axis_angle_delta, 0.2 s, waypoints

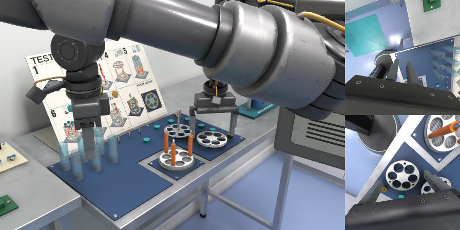R 386 -87 26, 0 0 -100, 74 67 0, 110. L 452 331 145, 0 0 -100, 79 -62 0, 21. Base. Camera -13 726 492, 51 -76 -42, -83 -56 1

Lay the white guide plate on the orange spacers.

right position: 0.1 0.0 -1.5
left position: 0.1 0.0 0.0
base: 0.0 0.0 0.0
